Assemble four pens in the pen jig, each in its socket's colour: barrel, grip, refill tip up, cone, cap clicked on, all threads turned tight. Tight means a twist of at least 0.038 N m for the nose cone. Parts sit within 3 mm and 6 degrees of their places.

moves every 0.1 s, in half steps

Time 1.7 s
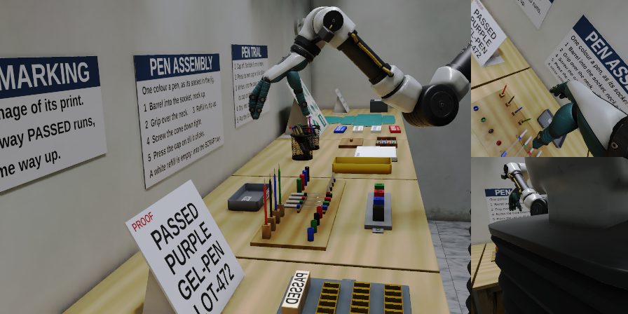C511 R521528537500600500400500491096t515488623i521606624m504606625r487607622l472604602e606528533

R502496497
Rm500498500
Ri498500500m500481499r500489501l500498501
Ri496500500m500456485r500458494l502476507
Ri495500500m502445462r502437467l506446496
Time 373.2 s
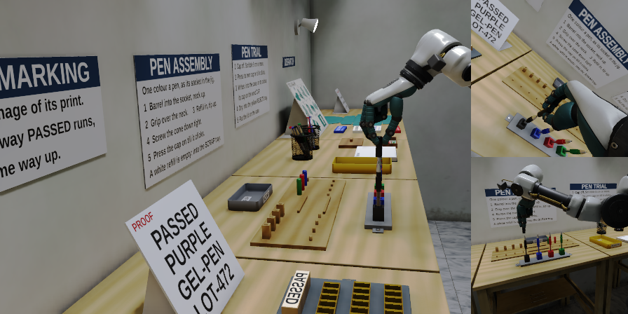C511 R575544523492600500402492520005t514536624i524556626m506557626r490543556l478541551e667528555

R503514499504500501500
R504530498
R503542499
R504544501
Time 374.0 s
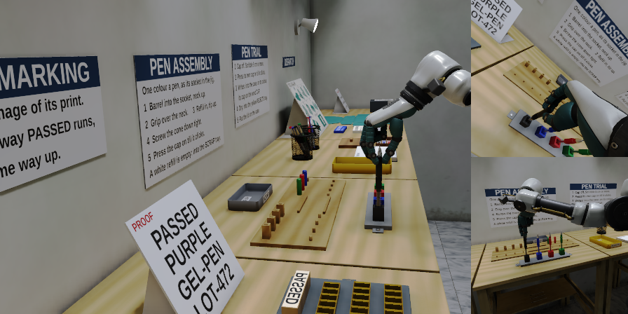C511 R575555523492600502402492520005t514536624i524556626m506557626r489543556l478541551e669529557

hold
Rt501505499i499497499m500498499
Rt500501500i500499500m500499500
Rt500498500i500502500m500502500
Rt500496500i500504500m500504500
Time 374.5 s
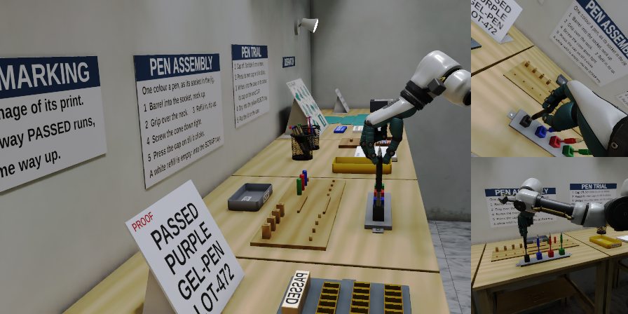C511 R575555523492600502402492520008t514535624i524557626m506558626r489543556l478541551e669529557

R503498499m500504500
hold
Rt501500500i500503500r500500503l501499503
Ri500502500r500498506l500499503
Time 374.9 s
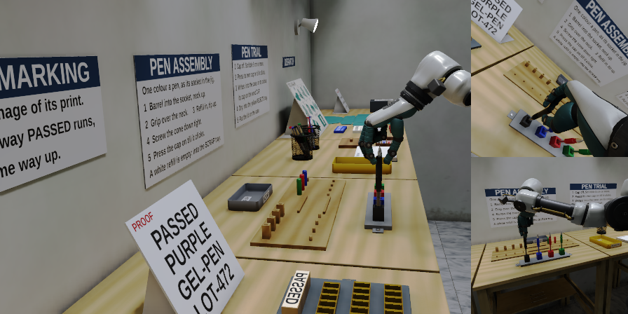C511 R575555523492600502402492520015t515532624i524561626m506562626r490543558l478541553e669529557

R503492499r500499504l501497504
R502486501r501497504l501499505
R502480501r501498504
R502478501
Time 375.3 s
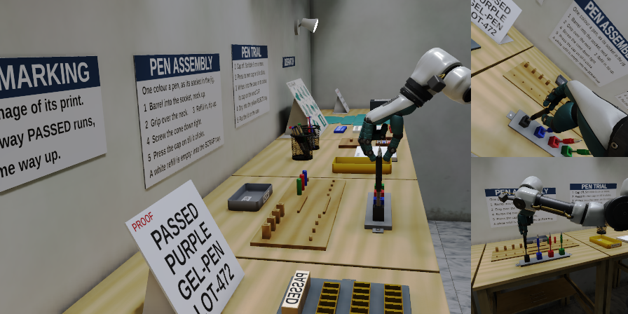C511 R575553523492600502402492520015t515532624i524562626m506562626r491540564l479539558e669529557

R500480500r500500502l500500502
R501486498r500501501
hold
R503496499r500500501
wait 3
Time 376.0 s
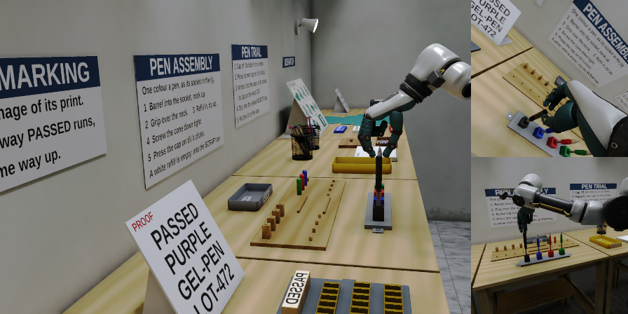C511 R574551523492600502402492520015t515532624i524562626m506562626r491540566l478539560e668529556

hold
R504496501
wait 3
Rt500504500i500494499m500494499
hold
Rt500504500i499494500m500494500
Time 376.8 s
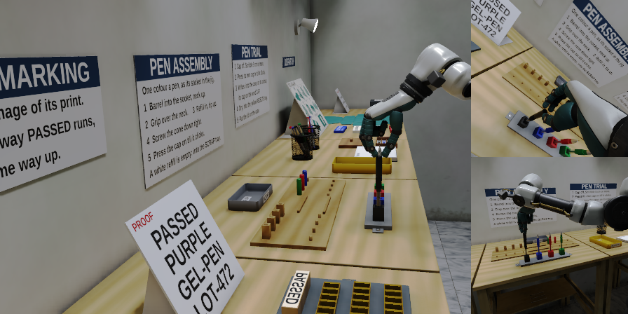C511 R575551523492600502402492520006t515535624i524557625m506556625r491540566l478539560e668529557

Rt500504500i499496500m500495500
Rt500504500i500496500m500495500
Rt500504500i500495500m500496500
R502500501t500501499i500499500m500499499
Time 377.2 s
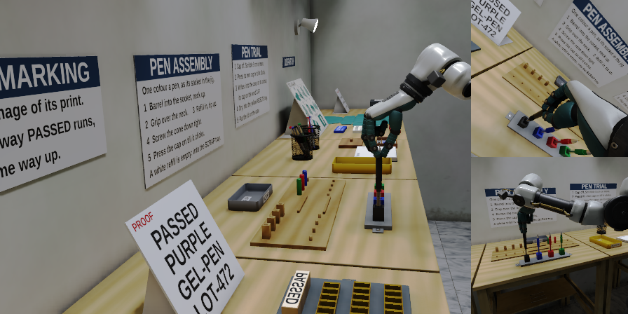C511 R575551523492600502402492520000t515538625i524553626m506552626r491540566l478539560e668529557

R502508501t500505498i499498499m500498498r499501498l501500498
R503514499t500506498m500497498r500500497
R504518501t500507498i499497499r500500497l501500497
R504520501r500500497
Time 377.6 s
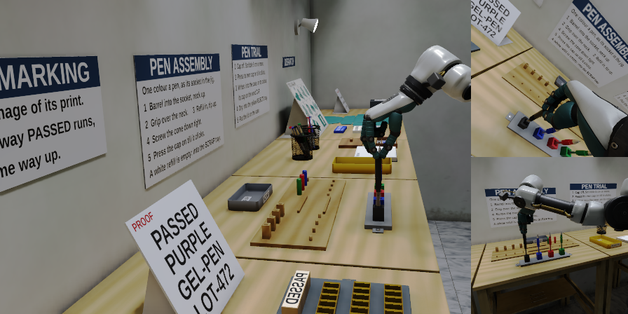C511 R574552523491600502403491520000t515539624i524553625m506552625r490540563l479539558e668529557

R504520501501500498500r500500497l500500498
R506514499r500501498l500500498
R506502499r500501498l500501498
R504496498
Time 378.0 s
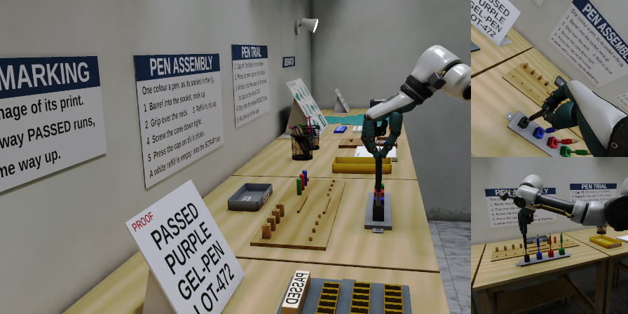C511 R575552523491600502403491520000t515540624i524553626m506552625r490541561l479540555e668529557

R503496499
hold
hold
Ri499497499
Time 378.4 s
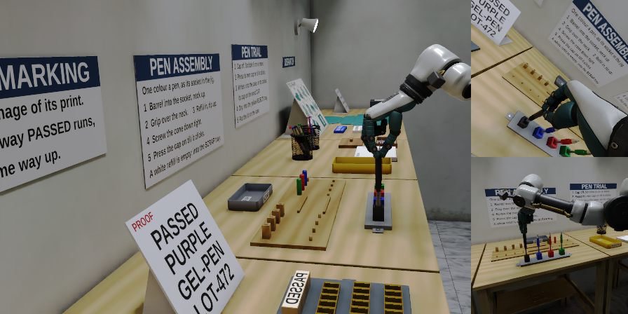C511 R575551523492600502402491520000t515541623i524553626m506551625r490541560l479540554e668529557

Rt500499500i500502500m500504500r500500502l500500502
Rt500492501i501508500m500510501l500500503
Rt500489501i500509500m500512501l500500503
Rt500490501i500509500m500511501r500500502
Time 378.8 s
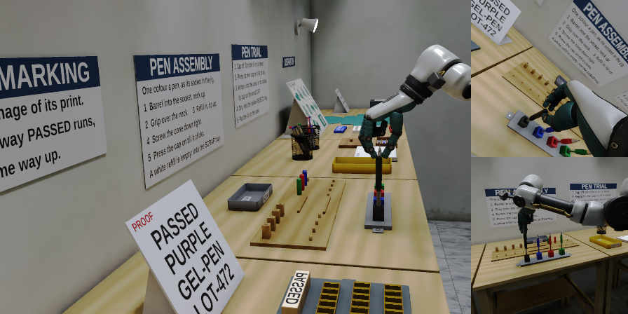C511 R575552523492600502402492520013t515533624i524561625m506561625r490541562l479540557e668529557

Rm500505500l500500502
Ri500502500r500500502
Rr499500502
R503500499l500499501
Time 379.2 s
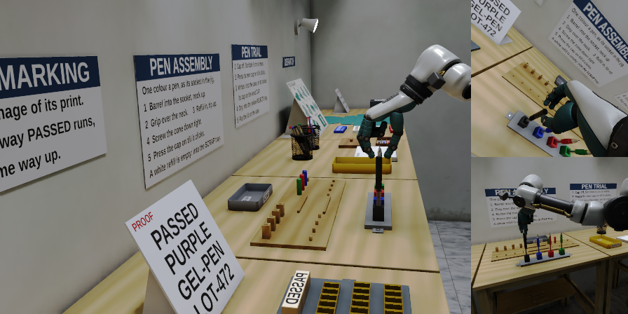C511 R575552523492600502402491520020t515530625i524564626m506564625r490541564l478540559e668529557

R501510498r500500502
R503516499
hold
Rl501500500
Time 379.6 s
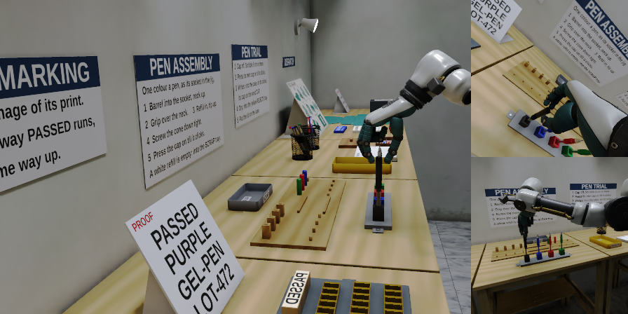C511 R575554523492600502402492520020t515529625i524564626m506564625r490541566l479539560e669529557

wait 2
Rt500506500i500494500m500495500
hold
Ri500494500m500495500
Rt500505500i500494500m500495500
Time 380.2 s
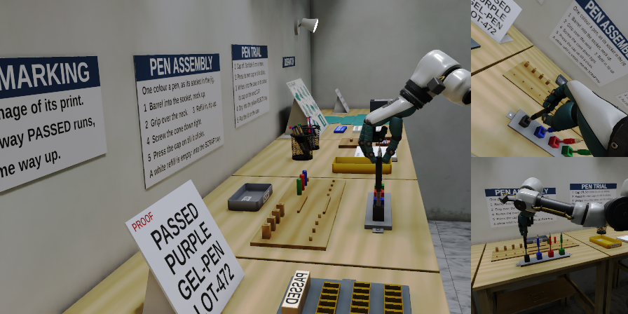C511 R575554523492600502402492520011t515534625i524559626m506560625r490541566l479539560e669529557

Rt500501500i500499500m500495500
Rm500495500
Rt500505498i499496498m500499499
Rt501510497i499493498m500498498r500500498l500500499
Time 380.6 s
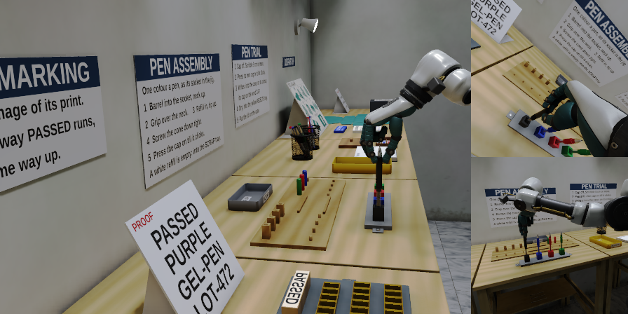C511 R575554523492600502402491520008t515534625i524558626m506556626r490541566l479539560e669529557

Rt501511497r500500497l500500497
Rm500497498
R503492499r500500497l501500497
R503486499i498494498r500500497l501501498
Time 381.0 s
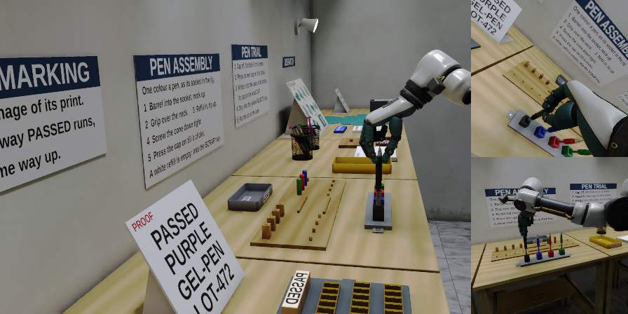C511 R575554523492600502402492520006t515536624i525557626m507557625r490541563l479539557e669529557

R503482499m499496499l501501498
Rt501510497r500500497l500500498
Rl500500498
Ri499493498r500500497l500500498
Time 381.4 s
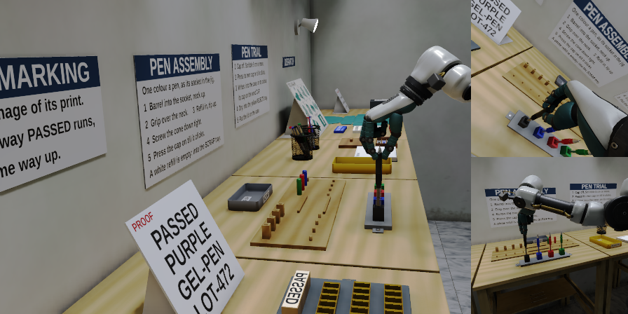C511 R575552523492600502402491520005t515536624i524557626m506556625r491541559l479540554e669529557

Rt502511497l500501498
Rm500496498r499501498
Rl500501499
Rl500501499
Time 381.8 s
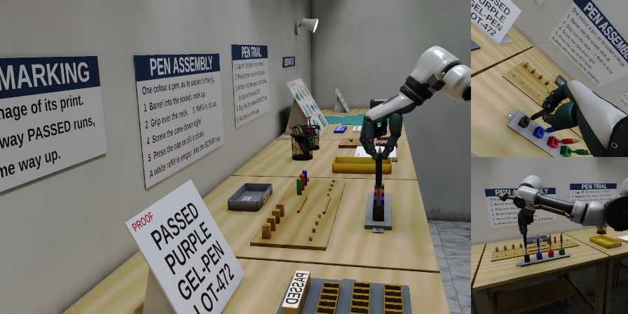C511 R575552523492600502402491520005t515536625i525557626m506556625r490541557l479541552e669529557

Rt502511496i498493497r500501499
Rt502512496
Rr500501499
Rr500501499
R503504499i498492498
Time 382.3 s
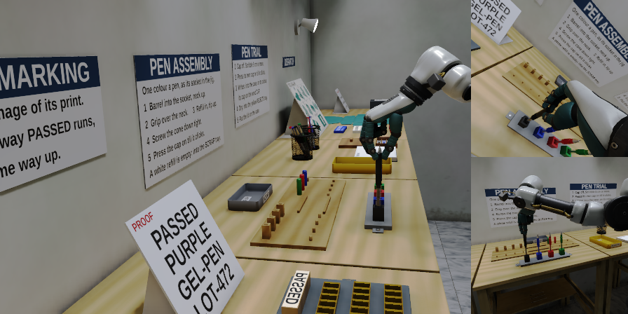C511 R575552523492600502402492520005t515536624i525557626m506556625r490542556l478542551e669529557

R503512499
R503510499
hold
R503498499
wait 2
Rt501507498i499496498m500498499
Rt500501500i500499500m500499500
Rt500498500i500502500m500502500
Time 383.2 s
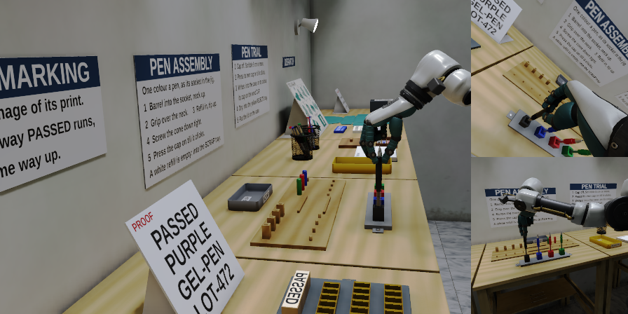C511 R575554523492600502402491520006t515536625i525557626m506556625r490543556l478542551e669529557

Rt500496500i500504500m500504500
Rt500492500i500511500m500509500r500499502l500499501
Rt500492500i499510499m500509500r500499504l501498503
Rt500496500i499505499m500505500l501498505
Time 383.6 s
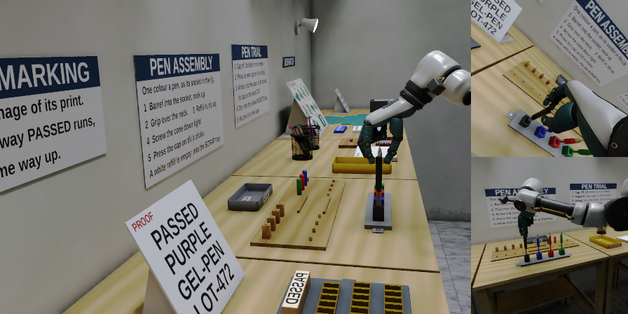C511 R575555523492600502402492520021t514529625i525566626m506564625r490542558l478541552e669530557

Rr500499506l500499504
R503486499i500498500
R502464501r500499505l500500502
R494454520r500500502
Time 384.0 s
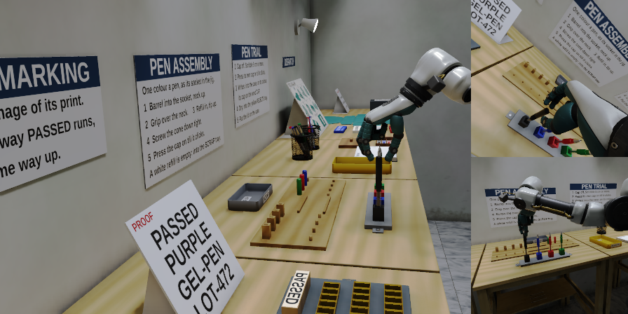C511 R575553523492600502402492520023t515528625i524566625m506566625r490541563l478540556e668529557

R483464558500496500500r500500502l500500502
R471480594500494500500l500500502
R467492610500492500500
R465496614500492500500l501500501
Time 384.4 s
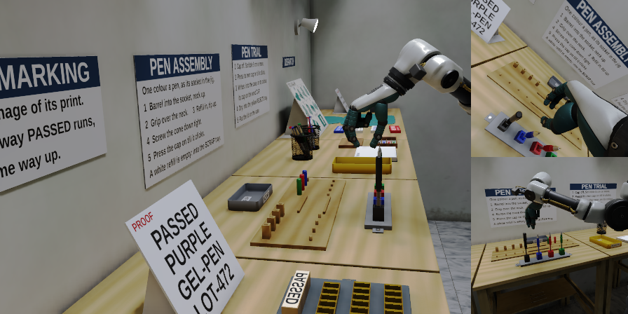C511 R569548539492600502402492517023t515528625i524565625m506566625r490541566l478539559e662531571

R466498612500494500500
R467500610500494500500
R469506609501492498500
R467514608501490498500
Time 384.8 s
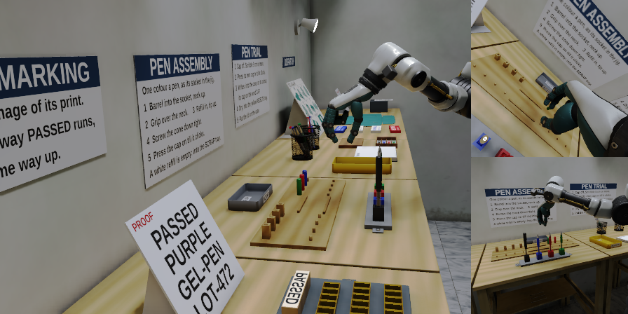C511 R562549560492600501401492512023t515528625i524565625m506566625r490541566l479539559e655529597

R467524608500488500500
R468534606500486500500
R469542604498484499500
R470548600498482499500
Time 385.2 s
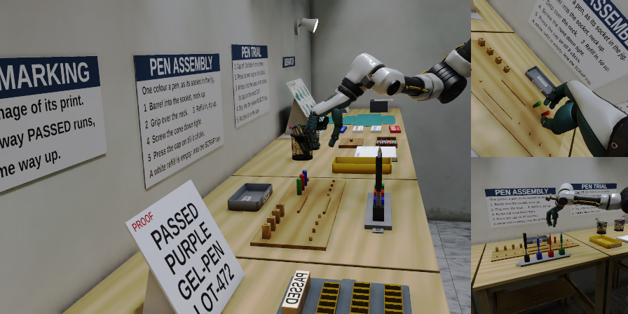C511 R553556584493600501400493501023t515528625i524565625m506566625r490541566l479539559e651520623

R468550599500482500500
R470550595500482500500
R473546588500484500500
R478542569500488500500
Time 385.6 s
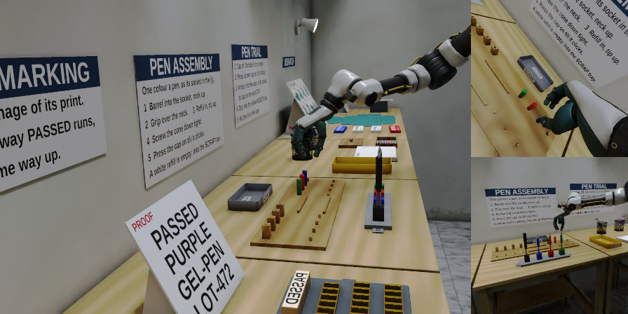C511 R546567604494600499401494489023t514528625i524565625m506566625r490541566l479539559e650511633

R489532538
R498520511
R503508499
hold
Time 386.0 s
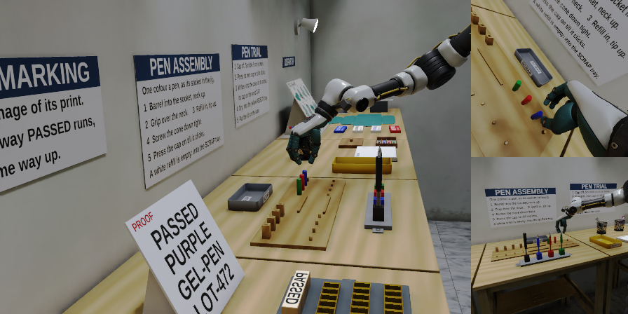C511 R544572609494600499401494486023t514528625i524565625m506566625r490541566l479539559e649511632

hold
hold
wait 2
R502496497500498500500
hold
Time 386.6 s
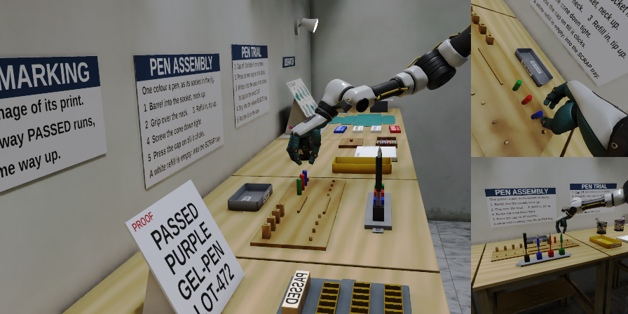C511 R545573609494600499401494486023t514528625i524565625m506566625r490541566l479539559e649512632

R501496498
hold
R503498499
R502512497
R502530497501502498500
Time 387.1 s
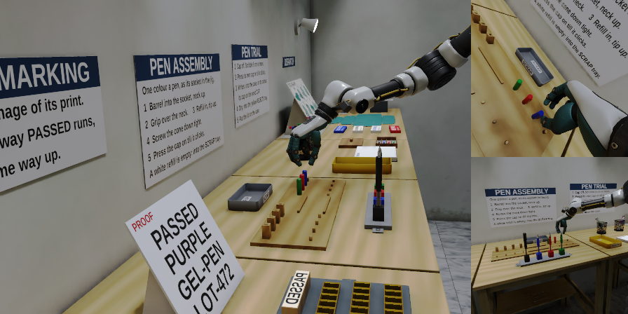C511 R545575609494600499401494486023t514528625i524565625m506566625r490541566l479539559e649512631

R502538497
R502536497
R502522497
hold
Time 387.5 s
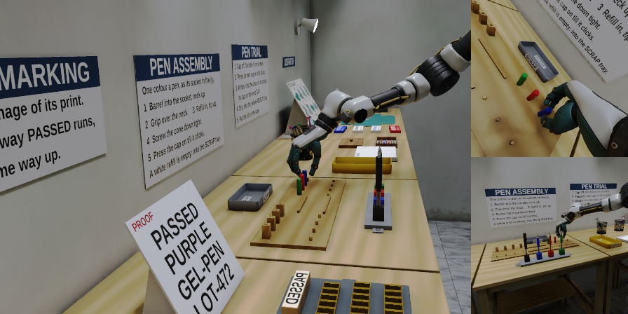C511 R545581608495600499401495486023t514528625i524565625m506566625r490541566l479539559e649516626

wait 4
R501496498
hold
R501496498
hold
hold
Rt501506500i500495500m500495500
hold
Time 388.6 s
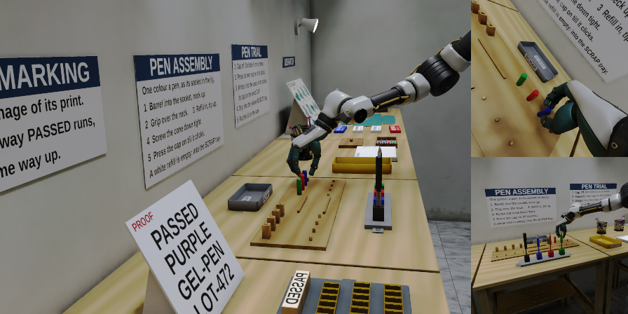C511 R544581608495600500401495486021t515529625i524564625m506565625r490541566l479539559e649516626

Rt500506500i500495500m500495500
Rt500505500i500494500m500495500
Rt500505500i500495500m500495500
Rt500505500i499494500m500495500
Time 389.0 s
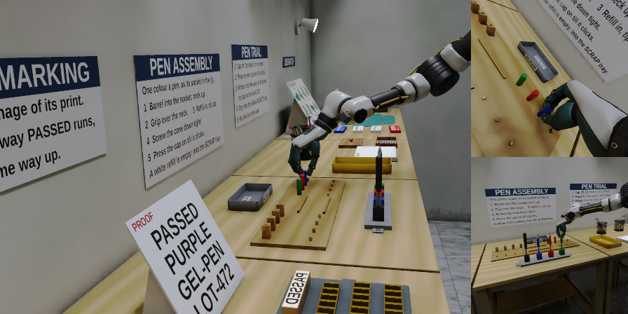C511 R544581608495600500401495486008t515535625i524557626m506558626r490541566l479539559e649516626

Rt500502499i499497499m500499499
Rt500506498m500498499
Rt501511496i499496498m500496498r500500497l500500498
Rt501512496m500495498
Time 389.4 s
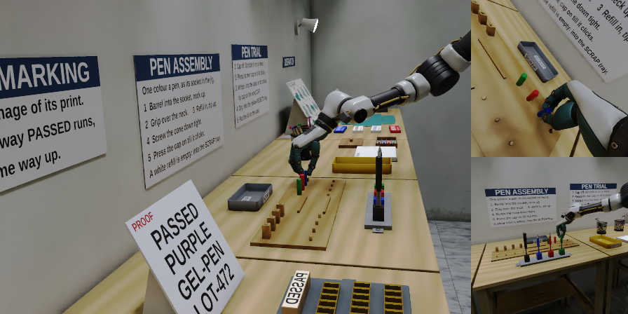C511 R544581609495600500401495486006t515536625i524556625m506558626r490541565l479539559e649516626

R501490498t501509497m500496498r500500497l501500497
R501480498m500495498r500500497
R503470499l501500498
R503466499r500500497l500500498
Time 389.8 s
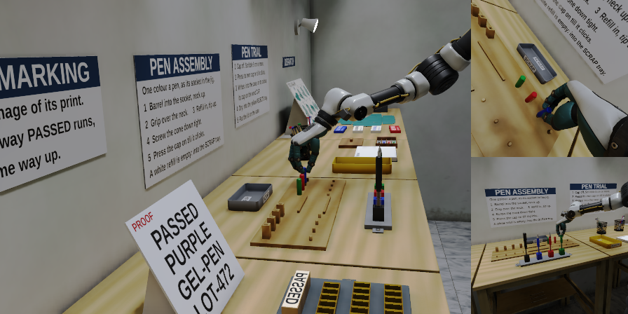C511 R544578608495600500401495486005t515537624i524556625m507558626r490540561l479540556e649515627

R504470498
Rr500500497l500500498
R503494499
Rr500501498l500501498
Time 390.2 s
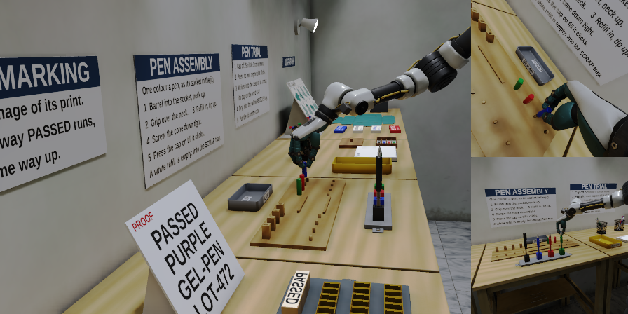C511 R544575609495600500401495486005t515537624i524556625m507558626r491540558l479540553e649513630

Rt501509497
R502494497m499495497r499501498
R510484485t501510497r499501499l500501499
R517470471
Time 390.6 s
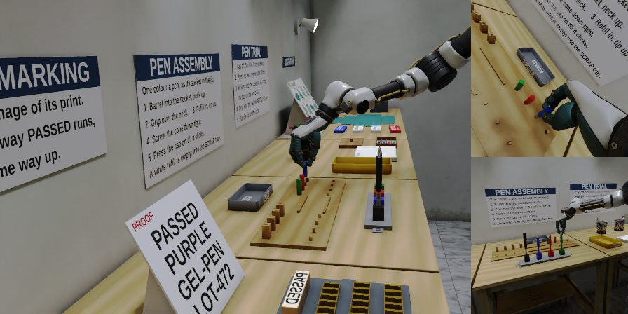C511 R545573607495600500401495486005t515537624i524556625m506558625r490542557l478541552e649513630

R526452450i499495498m500495498r500501499l500501499
R533438433r500501499
R538430422502498501500t501511497r500501499
R539428420m500494498
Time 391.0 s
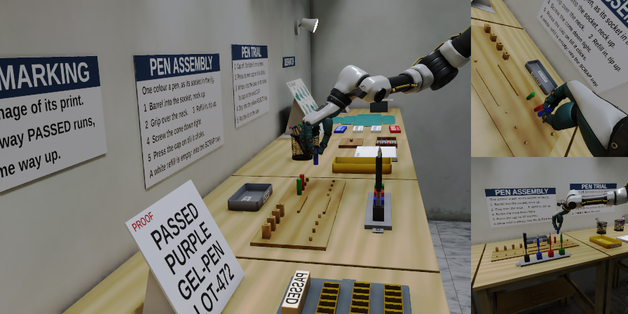C511 R551563595494600500401494486005t515537624i524556625m506558625r490542556l478542551e651512634

R539428420
R539430420t501511496
R540434418499500502500
R541438412
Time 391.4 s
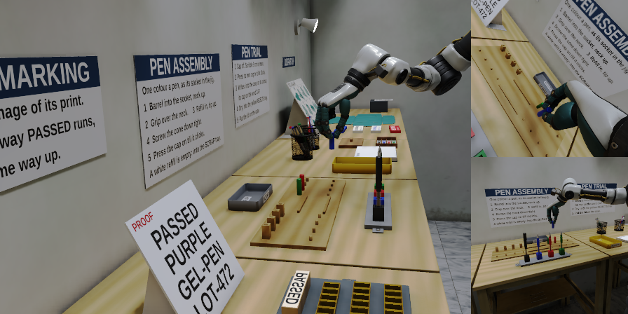C511 R559549579493600500401494486005t515537624i524556625m506558625r490543556l478542551e652516629

R544450409
R545462403502498501500
R548478400
R550490396502500501500
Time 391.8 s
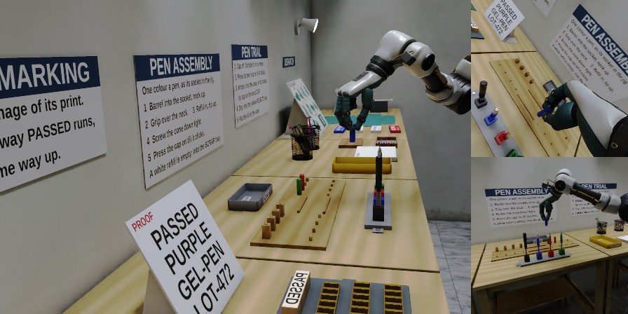C511 R570541557492600500401492485005t515537624i524556625m506558625r490543556l478542551e656528607

R549498401503500502500
R547502404502500504500
R538506425
R526512450
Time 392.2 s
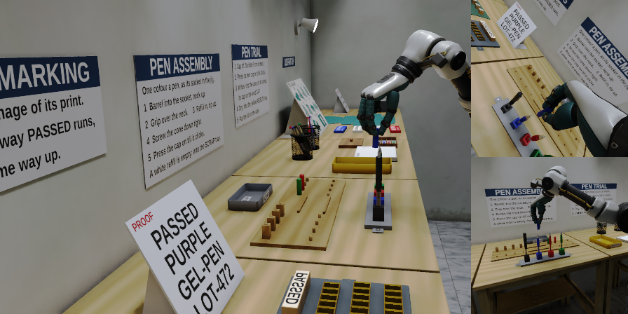C511 R579542540490600502402491485005t515537624i524556625m506558625r490543556l478542551e667535580

R513508477
R506502492
hold
hold
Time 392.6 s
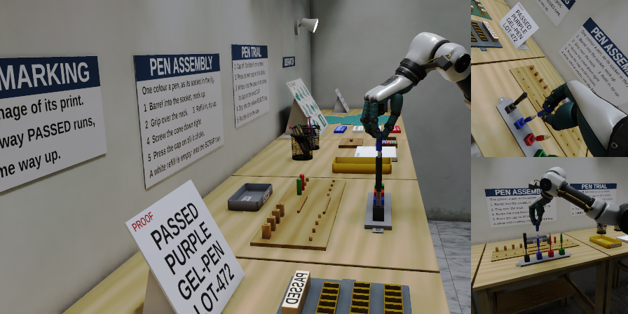C511 R580543539490600502402491485005t515537624i524556625m506558625r490543556l478542551e669535576

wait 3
R503498499
hold
hold
R503498499
hold
hold
Rt500510497m499493497
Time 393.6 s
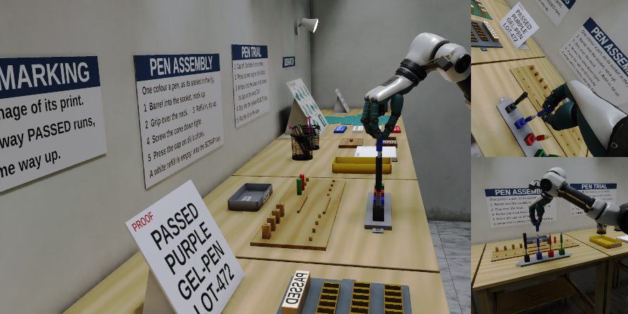C511 R580544538490600501402491485005t515537624i524556625m506558625r490543556l478542551e670535576

hold
hold
hold
hold
R501510498503500499500
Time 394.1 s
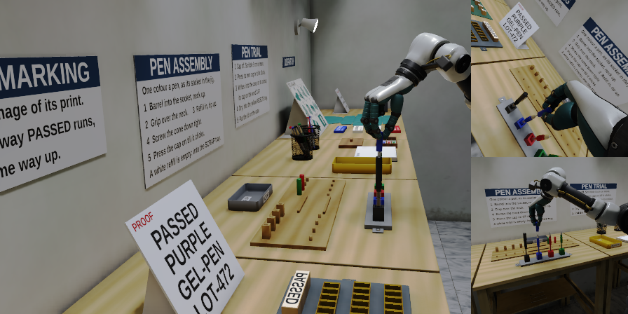C511 R580544538490600502402491485005t515537624i524556625m505557625r490543556l478542551e670535576

R501526498
R501540498
R501546498
R503538499
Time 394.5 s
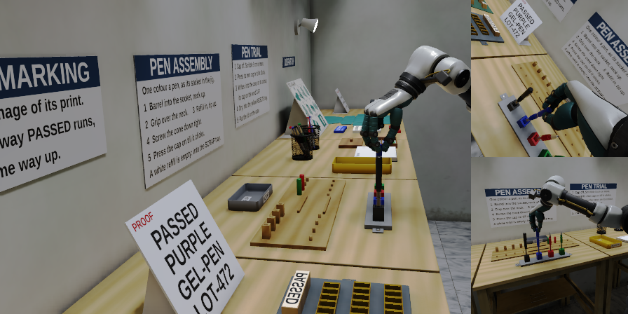C511 R580553538491600503401492485005t515537624i524556625m505557625r490543556l478542551e672536577

R503524499
R503510499
hold
hold
hold
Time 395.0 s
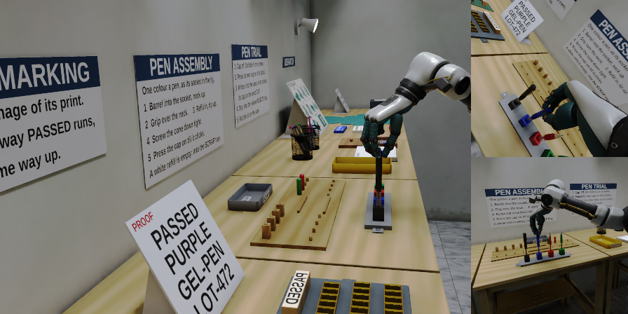C511 R580555538491600503402491485005t515537624i524556625m505557625r490543556l478542551e673537578

Rt500506498i499498499m500497498
Rt501500500i500499500m500499500
Rt500498500i500502500m500502500
Rt500496500i500504500m500504500
Ri500504500m500504500
hold
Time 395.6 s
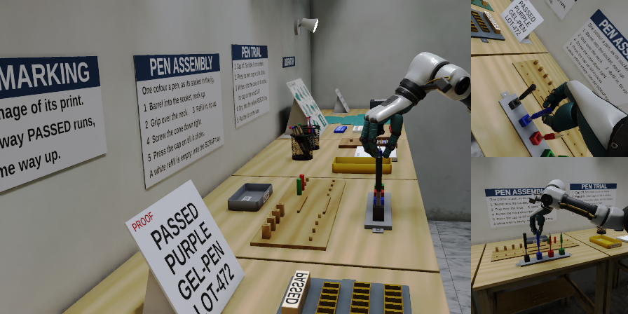C511 R580555538491600503402491485012t515533624i524559625m505561625r490543556l478542551e673537578

Ri500502500r500498503l500499501
Rm501500500r500498506l501498505
R501492498r500499505l500498504
R501484498i500501500r500500503l501498504
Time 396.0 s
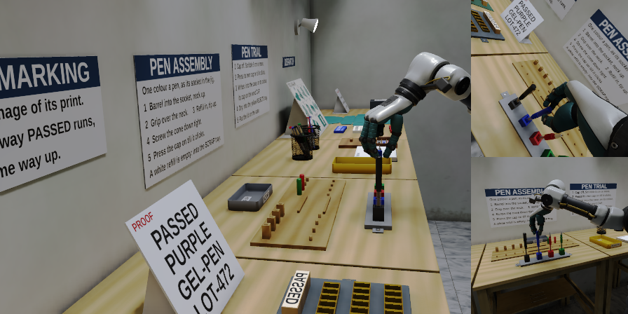C511 R580555538491600503402491485014t515532624i524561625m506562625r490541561l478540555e673537578

R500478500r500500502l501498503
R500478500r500500502l501499503
R500482500r500500502
Rr500500502
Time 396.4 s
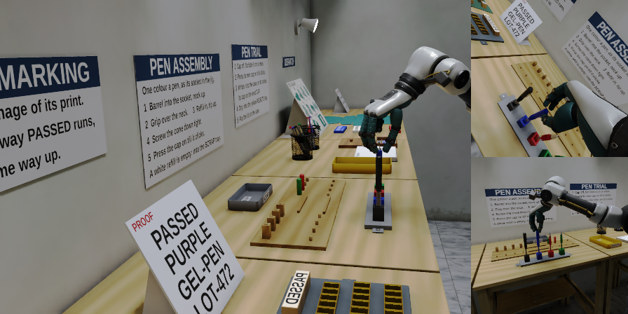C511 R579551539491600503402491485015t515532624i524562625m506562625r490541563l479538558e672536578

R503494499r500500502l500501501
Rr500500502
Rl500501501
Rt500505500i500496500m500495500l500500501
hold
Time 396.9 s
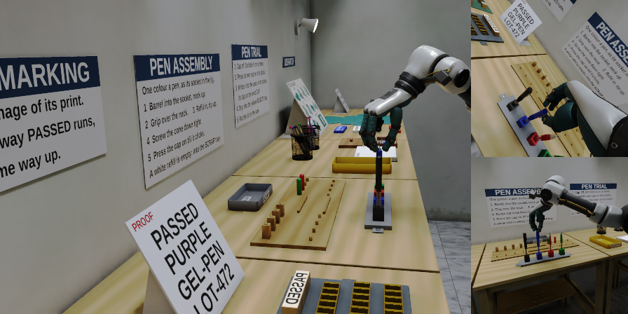C511 R579551539491600503402491485011t515534624i524560625m506559626r490541566l479539559e672536578

Rt500505500i500496500m500495500
Rt500505500i500495500m500494500
Rt500504500i500495500m500495500
Rt500505500i500495500m500495500
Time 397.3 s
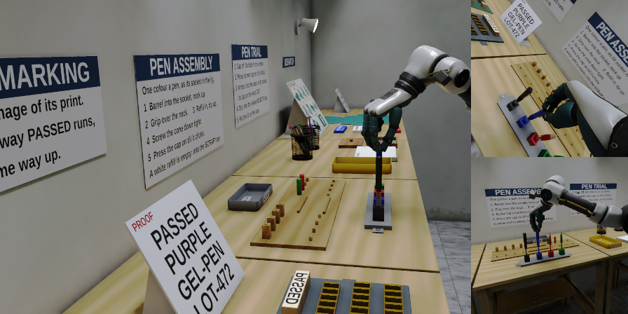C511 R579551539491600503402491485000t515539625i524555626m506554626r490541566l479539560e672536578

Rt500501499i499497500m500498499
Rt500505498i499498499m500497498l500500499
Rt500507497i499498498m499496497r500500497l501500498
R501504498l501500497
